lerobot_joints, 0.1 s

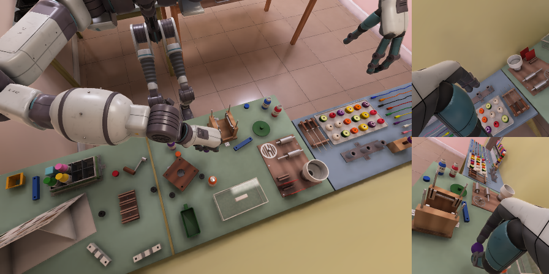R joints 129 32 -98 103 94 -46 -5, 710 89 118, 1 0 -100, 26 97 0, 9, tips 21 36 153, 24 77 155, 9 54 82. L joints 100 100 -47 102 95 -70 6, 599 660 325, 0 0 -100, -100 0 0, 119, tips 22 14 152, 30 -130 154, 6 -130 154. Torso joints 292. Base. Camera 957 14 767, -41 12 -91, 27 96 0
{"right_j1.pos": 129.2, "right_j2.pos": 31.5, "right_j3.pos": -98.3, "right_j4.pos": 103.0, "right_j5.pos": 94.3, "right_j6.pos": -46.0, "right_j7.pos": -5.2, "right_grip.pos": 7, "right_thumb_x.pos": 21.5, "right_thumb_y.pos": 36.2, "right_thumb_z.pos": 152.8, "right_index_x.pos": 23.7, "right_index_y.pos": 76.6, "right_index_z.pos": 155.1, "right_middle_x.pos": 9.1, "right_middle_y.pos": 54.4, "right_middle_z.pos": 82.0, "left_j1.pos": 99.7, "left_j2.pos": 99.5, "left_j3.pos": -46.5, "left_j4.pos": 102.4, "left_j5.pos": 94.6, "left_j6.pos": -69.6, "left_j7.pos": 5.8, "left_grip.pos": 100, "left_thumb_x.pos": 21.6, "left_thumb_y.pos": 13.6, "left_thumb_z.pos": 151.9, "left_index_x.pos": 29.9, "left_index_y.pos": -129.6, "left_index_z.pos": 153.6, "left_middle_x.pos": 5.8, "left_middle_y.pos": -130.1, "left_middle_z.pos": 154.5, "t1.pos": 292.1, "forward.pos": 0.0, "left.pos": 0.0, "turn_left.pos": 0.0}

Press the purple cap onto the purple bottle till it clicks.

{"right_j1.pos": 131.3, "right_j2.pos": 37.8, "right_j3.pos": -100.6, "right_j4.pos": 111.8, "right_j5.pos": 85.6, "right_j6.pos": -45.5, "right_j7.pos": 9.8, "right_grip.pos": 0, "right_thumb_x.pos": 22.3, "right_thumb_y.pos": 43.2, "right_thumb_z.pos": 151.3, "right_index_x.pos": 24.3, "right_index_y.pos": 70.1, "right_index_z.pos": 152.9, "right_middle_x.pos": 9.1, "right_middle_y.pos": 55.4, "right_middle_z.pos": 79.0, "left_j1.pos": 99.7, "left_j2.pos": 99.5, "left_j3.pos": -46.5, "left_j4.pos": 102.4, "left_j5.pos": 94.5, "left_j6.pos": -69.7, "left_j7.pos": 5.9, "left_grip.pos": 100, "left_thumb_x.pos": 21.6, "left_thumb_y.pos": 13.6, "left_thumb_z.pos": 151.9, "left_index_x.pos": 29.9, "left_index_y.pos": -129.6, "left_index_z.pos": 153.6, "left_middle_x.pos": 5.8, "left_middle_y.pos": -130.1, "left_middle_z.pos": 154.5, "t1.pos": 292.1, "forward.pos": -0.1, "left.pos": 0.0, "turn_left.pos": 0.0}
